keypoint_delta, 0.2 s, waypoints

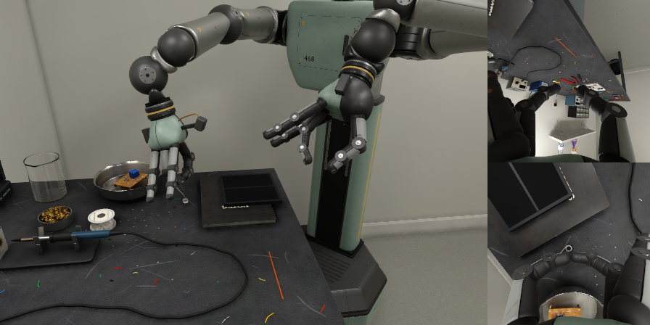R -128 381 700, 27 95 -17, -30 -8 -95, 0, tips 0 -6 129, 23 101 131, 0 10 131, -23 101 131. L 130 256 549, -42 73 -54, 82 4 -58, 26, tips 0 23 145, 23 -103 129, 0 -21 147, -23 -99 133. Camera 433, 0 43 90, 100 0 0

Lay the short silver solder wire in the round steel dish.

R500500500t500498500i500501499m500497499r500502499 L500500500496500503504500498t500501500i500500500m500501500r500497497
